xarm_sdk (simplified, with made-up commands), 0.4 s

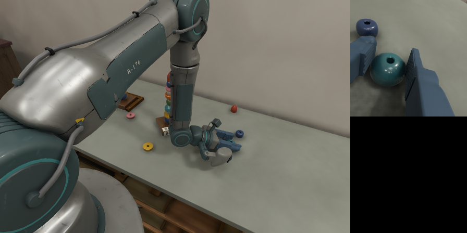R 590 -240 800, 52 -76 -40, -83 -56 0, 46. Base. Camera -17 -240 1352, 73 32 -60, 42 -90 4
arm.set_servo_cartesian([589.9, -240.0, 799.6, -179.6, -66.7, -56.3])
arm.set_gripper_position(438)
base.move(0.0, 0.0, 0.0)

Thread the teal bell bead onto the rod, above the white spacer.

arm.set_servo_cartesian([590.0, -238.1, 799.0, -179.2, -66.6, -56.6])
arm.set_gripper_position(347)
